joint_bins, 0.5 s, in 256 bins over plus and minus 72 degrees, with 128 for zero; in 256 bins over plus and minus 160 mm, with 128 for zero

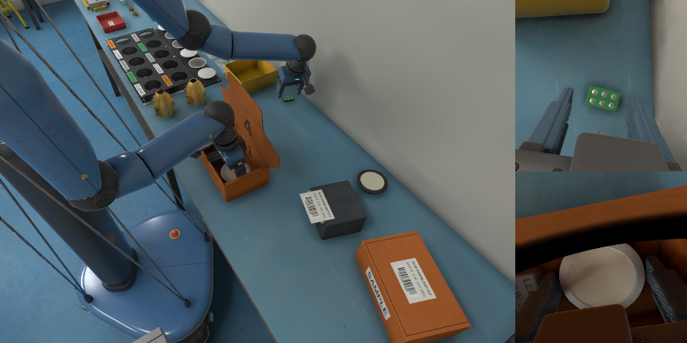R joints -41 -1 92 -2 -83 18, 368 25 822, 12 6 -99, 40 -91 0, 94. L joints 7 29 52 -20 -83 97, 575 351 843, -7 34 -94, 98 20 0, 60. Torso joints 776. Base. Camera 373 -604 1578, 6 63 -77, 100 -9 0

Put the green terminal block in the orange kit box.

128 128 128 128 128 128 255 128 132 115 127 137 132 162 128 128 128 128
